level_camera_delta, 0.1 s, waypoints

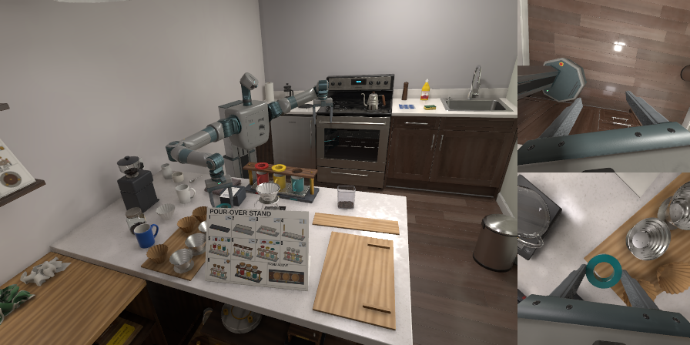R -266 826 1293, 0 100 0, -95 0 -32, 83. L 404 675 2091, 0 100 0, 100 0 -8, 104. Base. Camera 923, -4 45 89, 100 10 0

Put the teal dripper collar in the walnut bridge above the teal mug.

R560470530501500500490 L501500500501500500500 B500500500
